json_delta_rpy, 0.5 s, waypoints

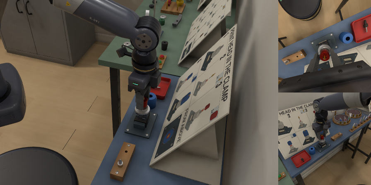R 502 -310 101, 0 0 -100, 76 65 0, 35. Camera 231 -827 638, 34 68 -65, 91 -42 3

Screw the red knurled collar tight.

{"arm": {"position": {"x": 0.3, "y": 0.2, "z": 0.0}, "rotation": {"roll": -0.4, "pitch": 0.1, "yaw": 2.3}, "grip": 0.02}}
